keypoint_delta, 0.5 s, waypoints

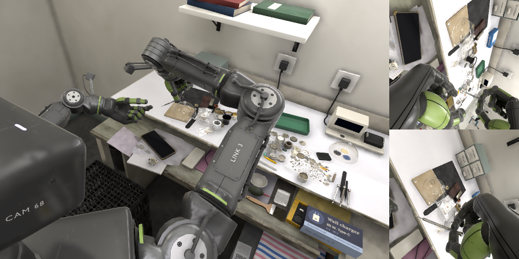R -17 462 660, 31 94 -12, 14 8 99, 0, tips 17 37 106, 19 51 108, 6 44 67, -10 42 59, -22 41 54. L -130 476 643, 96 -28 -9, -29 -86 -43, 12, tips 15 -28 124, 15 -66 125, 6 -44 74, -10 -40 66, -21 -39 60. Camera 1544, 5 67 74, 100 -7 0

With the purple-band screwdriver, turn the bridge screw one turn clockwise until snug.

R500473503524494519516494520t500503499i501497498m500500500r500500500l501499501 L528489506502504504499496500t501499500i500500500m500500500r500500500l500500500
